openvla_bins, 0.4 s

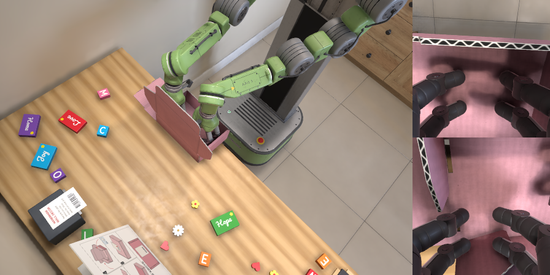R -134 -82 1265, -14 60 79, 71 62 -34, 24, tips 18 -20 146, 18 20 146, -18 20 147, -18 -20 146. L -15 -18 1273, -13 45 88, 72 66 -23, 34, tips 19 26 145, 18 -25 145, -18 -24 145, -18 23 145. Base. Camera 1140, 13 -44 -89

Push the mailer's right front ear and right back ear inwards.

90 77 147 131 132 127 48 128 128 128 128 128 128 128 128 128 128 128 128 128 128 128 128 128 128 83 128 128 128 128 128 128 128 128 128 128 128 128 128 128 128
